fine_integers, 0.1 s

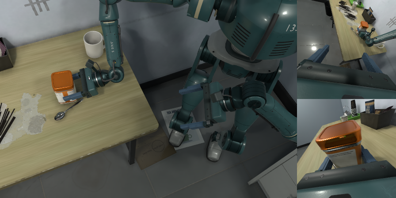R 377 -607 62, 57 -79 -24, -81 -58 -1, 74. L 395 -149 273, 22 -78 -59, -92 -36 13, 104. Camera 847 -150 1054, -49 -12 -86, -36 93 7
37739,-60743,6185,18746,-9748,14783,7356,39459,-14940,27258,19977,-12695,8981,10400

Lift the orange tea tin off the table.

37825,-58701,8131,19368,-9018,15309,6376,39028,-16485,26974,19841,-12926,9127,10400
